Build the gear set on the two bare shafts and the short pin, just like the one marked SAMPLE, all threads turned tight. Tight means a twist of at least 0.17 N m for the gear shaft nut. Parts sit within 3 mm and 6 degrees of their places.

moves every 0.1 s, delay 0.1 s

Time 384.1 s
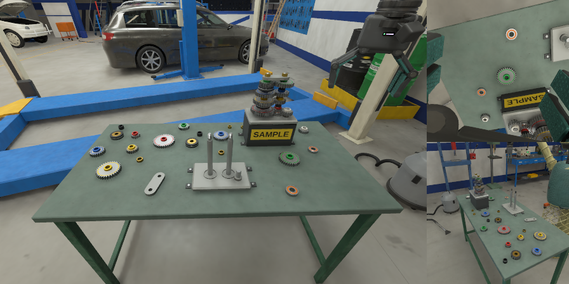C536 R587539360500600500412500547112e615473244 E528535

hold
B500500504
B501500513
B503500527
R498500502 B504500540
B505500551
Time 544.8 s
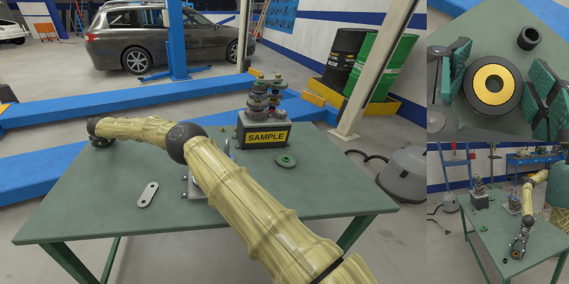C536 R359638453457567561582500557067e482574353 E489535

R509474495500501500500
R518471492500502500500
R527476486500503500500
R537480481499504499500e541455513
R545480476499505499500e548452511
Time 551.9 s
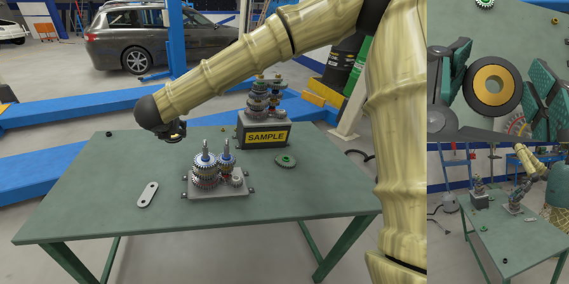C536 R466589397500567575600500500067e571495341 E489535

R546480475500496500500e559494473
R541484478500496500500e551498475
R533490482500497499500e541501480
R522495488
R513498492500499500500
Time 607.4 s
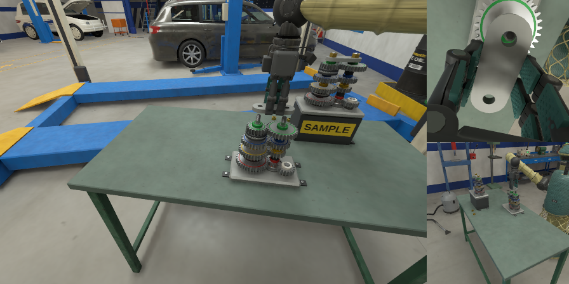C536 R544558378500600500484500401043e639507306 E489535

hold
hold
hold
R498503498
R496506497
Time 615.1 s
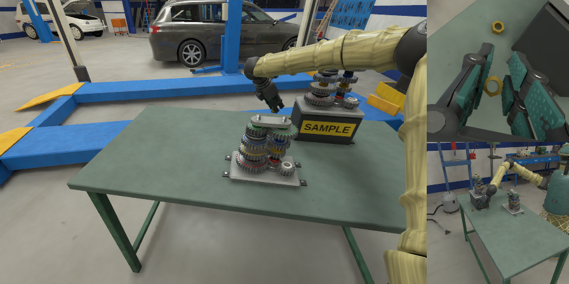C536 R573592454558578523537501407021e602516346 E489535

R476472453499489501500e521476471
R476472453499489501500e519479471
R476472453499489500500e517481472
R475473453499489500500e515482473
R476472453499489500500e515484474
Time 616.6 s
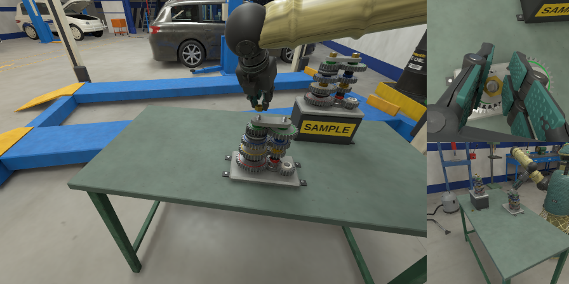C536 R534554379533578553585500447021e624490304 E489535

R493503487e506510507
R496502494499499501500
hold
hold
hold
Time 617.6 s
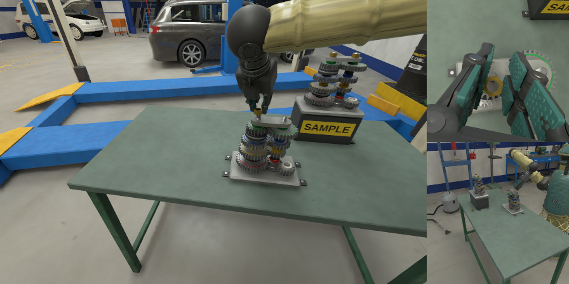C536 R534555378530579554587500451021e628494306 E489535

R502508505
R501507502
R500506500e502504504
R499506499
R500506500
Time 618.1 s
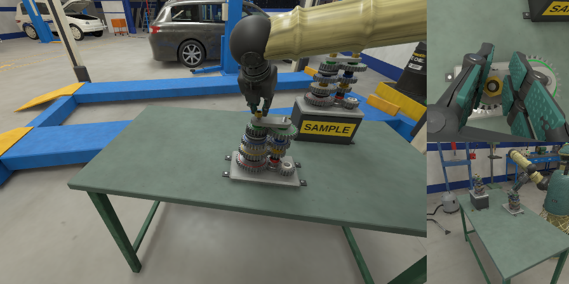C536 R535559381530579554587500451021e629496308 E489535

R500504500
hold
hold
R500500500
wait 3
R500500500500500500515
hold
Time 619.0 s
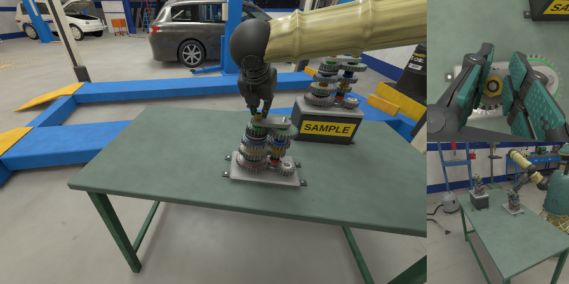C536 R535560381530579554587500451021e629497308 E489535

hold
hold
R499500500500499500500
R499501500499497500500
R499501500497494501500
R499499499494490503500
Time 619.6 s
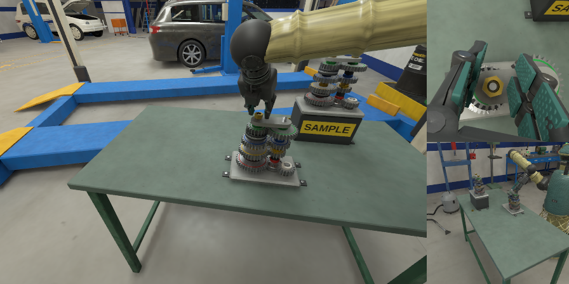C536 R535560381529579554588500453036e629497308 E489535

R499498499492487504500
R499498499491485503500
R498498499490484503500e517520501
R498498499489483503500
R500499499489483502500
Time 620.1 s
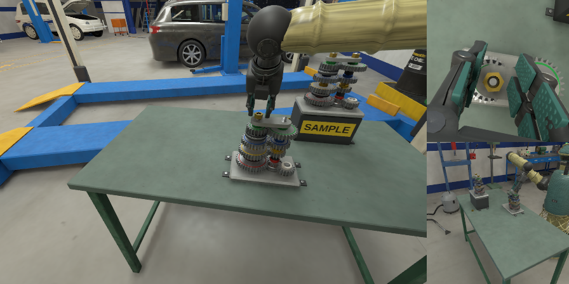C536 R534560380512588546597500475036e638505307 E489535

R499499499490483501500
R498500498490484501500
R499501498489484500500
R499502499489483499500
R499502499489483499500
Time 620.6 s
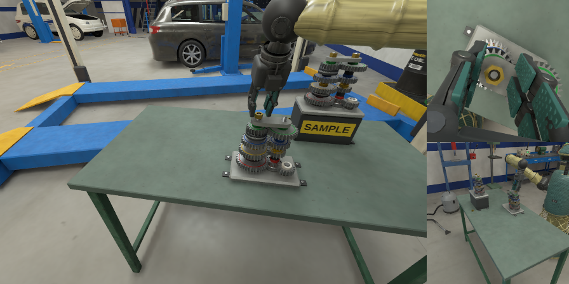C536 R534560379499596529600500506036e642512309 E489535

R499503498490484498500e497507511
R500503498490484497500
R500503499490484497500
R499503499491485497500
R499503499493487496500
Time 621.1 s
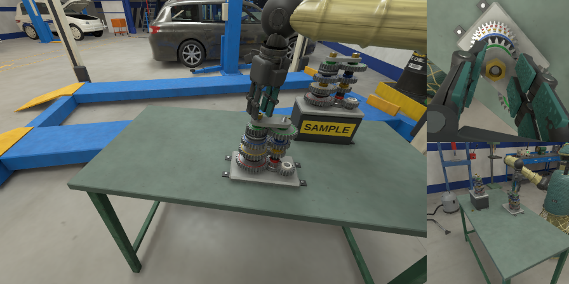C536 R534561379496600509593500537036e640515314 E489535

R499502499495491497500
R499500500497495498500
hold
hold
R500500499500500500475
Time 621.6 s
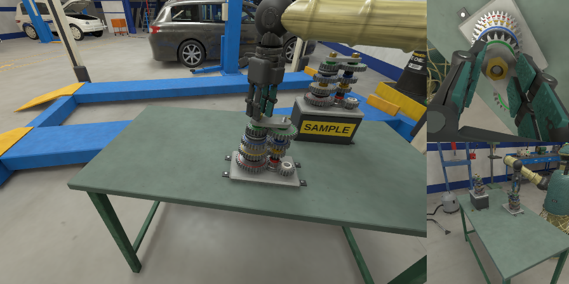C536 R534562379500600500586500550036e637514318 E489535

hold
hold
hold
R500500501500502500500
R500500501500518500500
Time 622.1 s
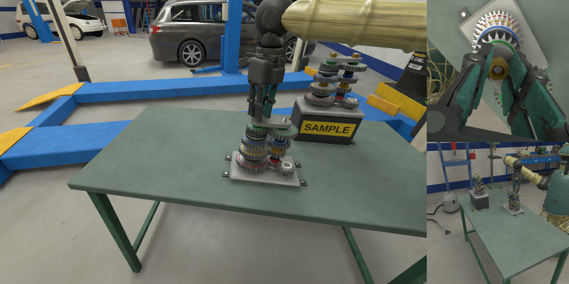C536 R534562378500600500586500550021e637515318 E489535

R500500501500538500500e497491495
R500500501500549500500
R500500501500552500500
R500500501500553499500e494483490
R500500501500553499500
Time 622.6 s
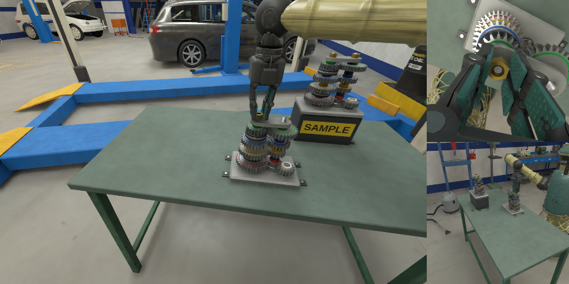C536 R534562378500600500599500487021e635509314 E489535

R500500501500552500500
R500500501500553499500e491481489
R501500501500553499500
R501500501500552500500
R501500501500552499500e487477487
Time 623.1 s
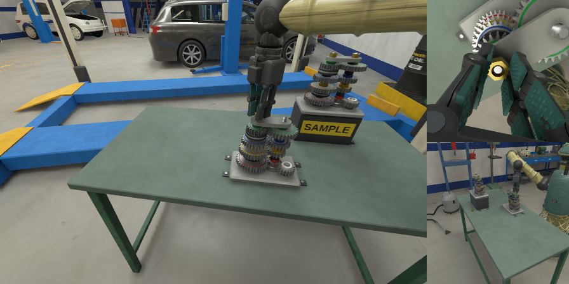C536 R534562378500600500545500410021e631499308 E489535

R500500501499553499500
R500500501499553499500
R500500500500552499500e481475484
R501500500500552499500
R501500500500552499500
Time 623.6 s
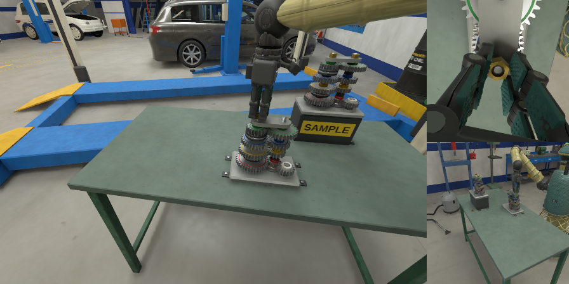C536 R534563379500600500451500413021e623487301 E489535

R500500500500552499500e473473482
R500500500499552499500
R500500500499551499500e467473481
R500500500500551499500
R500501500500552499500e461474481
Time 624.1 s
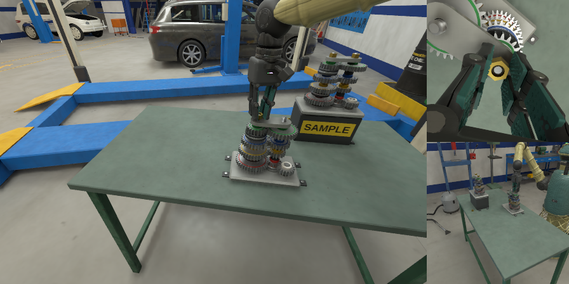C536 R534562378499600500400499492021e608472291 E489535

R500501501500552499500e461477483
R500500501500552499500e473486489
R500500501500552499500e489495496
R500500501499551500500e498499500
R500500501499551500500e500500501
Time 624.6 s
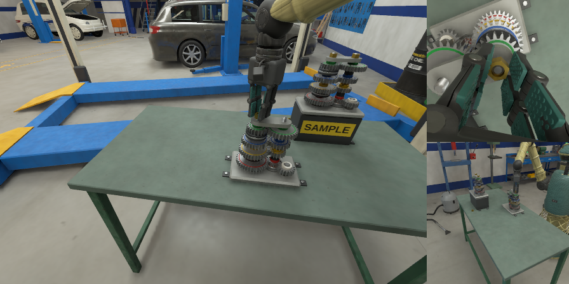C536 R534562378499600500438500578021e594463283 E489535

R500500501500551499500e501501501
R500500501500550499500e501501501
R500500501500534500500e500500501
R500500501500514500500
hold
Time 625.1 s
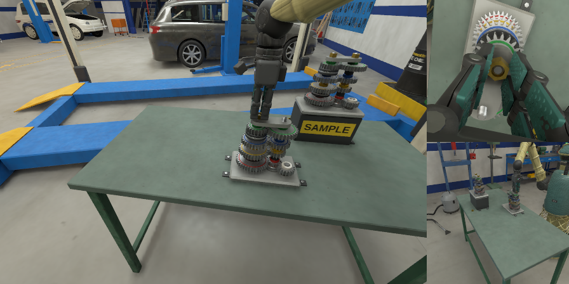C536 R534563378499600500519500598021e594463283 E489535

hold
R500500500500500500500
hold
hold
hold
R500500500500499500512
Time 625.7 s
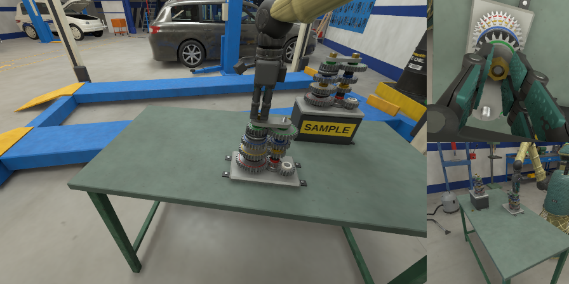C536 R534563378499600500522500598021e593463283 E489535

hold
R500500500500500500500
hold
R499500500500495500500
R499500500500474500500e521512510
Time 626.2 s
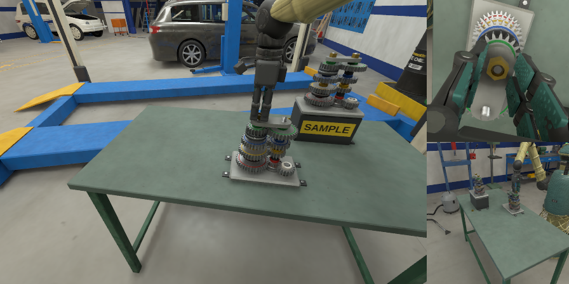C536 R534563378499600500521500598034e594463283 E489535

R500500501500454500500e537522519
R501500501500446500500e542527522
R500500500500446500500e539529522
R499500499500446500500
R500500500500445500500e531529521
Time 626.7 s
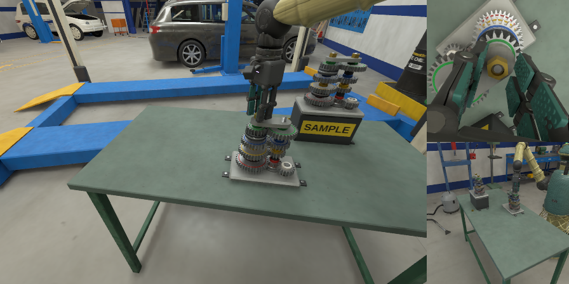C536 R534563379500600500447500585034e610474292 E489535

R500500500500445500500
R499501500500446500500e525529520
R498500499500446500500
R500500500500446500500e519527518
R500500499500445500500
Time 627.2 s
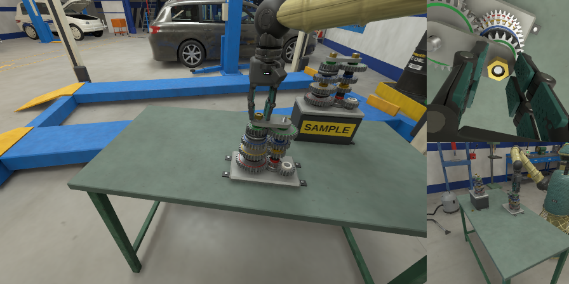C536 R534563379500600500400500499034e625489302 E489535

R500501500499445500500e515525516
R499500500499446500500
R499500500500445500500e511523514
R499500499500445501500
R500500499500446501500
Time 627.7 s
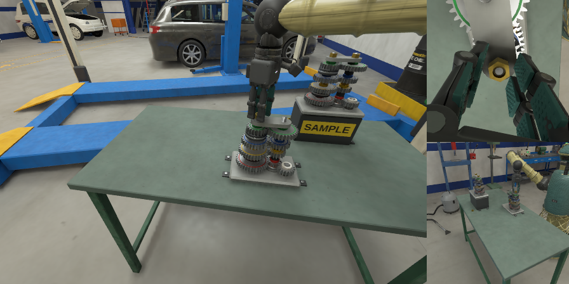C536 R534563379501600500450500414034e632502310 E489535

R499500500500446500500e508519512
R499500500500445500500
R499501500500445500500
R500501499500446500500e505517510
R499500499500447500500
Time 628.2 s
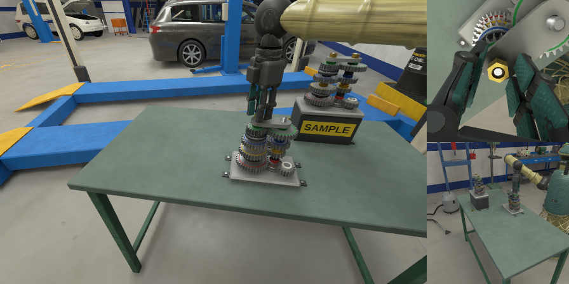C536 R534563378500600500548500412034e636512316 E489535

R500500501500448500500
R499500500500448501500e504516508
R499499499500448501500
R500500500500448500500
R500500500500448500500e502514508
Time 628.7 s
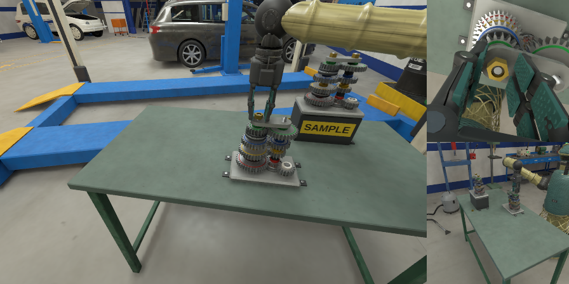C536 R534563378500600500600500492034e638520321 E489535

R499500499500448500500
R500500500500449500500
R500500500500463500500
R499500500500484500500
hold
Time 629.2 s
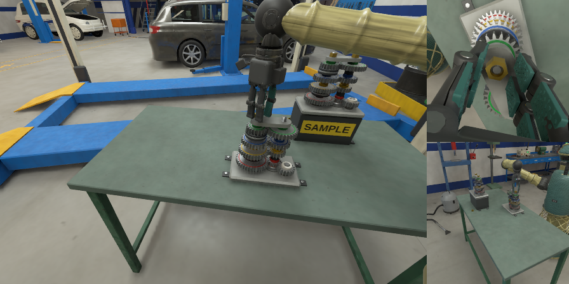C536 R534563378500600500569500572034e639525324 E489535

hold
R499499499500501500478
hold
R499500500
hold
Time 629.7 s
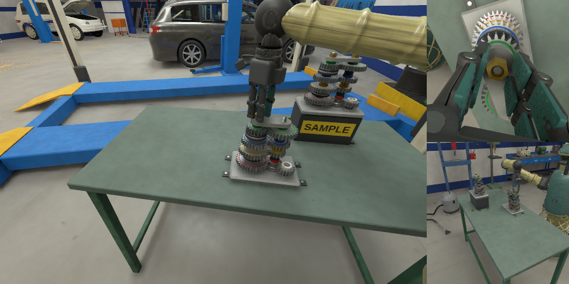C536 R534563378500600500567500574020e639525324 E489535

hold
R500500500500515500492e501500499
R500500500500537500500
R500500500500550500500e500490494
R500500500500553500500
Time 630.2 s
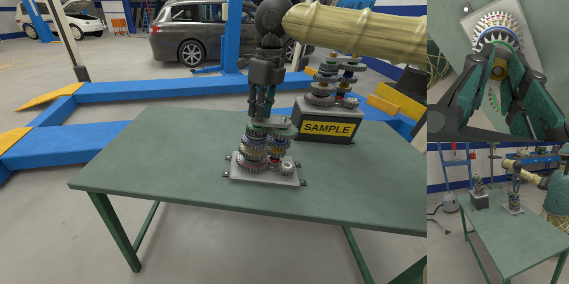C536 R534563378500600500584500554019e639524323 E489535

R500500500500553500500e498488493
R500500500500553499500
R500500500500553499500
R500501500500553500500e497487493
R500501500500553499500
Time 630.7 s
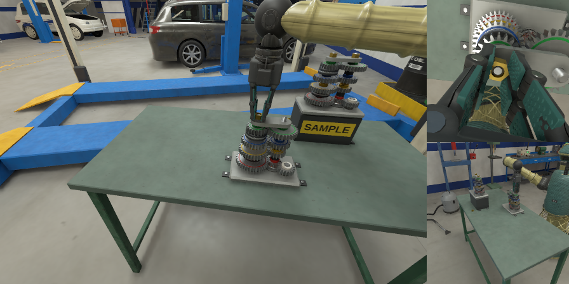C536 R534563378500600500591500459018e638517319 E489535

R500501500499553499500e495485492
R500501500500553499500
R500501500500553499500e494484491
R500501500499553499500
R500501500499554499500e493482490
